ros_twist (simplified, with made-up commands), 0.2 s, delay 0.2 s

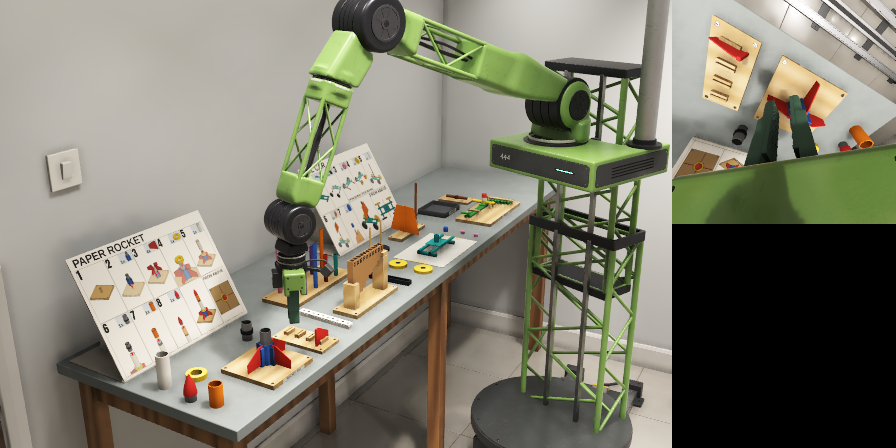R 928 11 102, 1 0 -100, 42 91 0, 16. Base. Camera 1743 1394 874, -53 -78 -32, -82 57 -3

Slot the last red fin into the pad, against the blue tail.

twist: {linear: {x: -0.107, y: -0.032, z: -0.007}, angular: {x: -0.01, y: -0.02, z: 1.24}}
gripper: {position: 0.016}
cmd_vel: {linear: {x: 0.000, y: 0.000}, angular: {z: 0.00}}
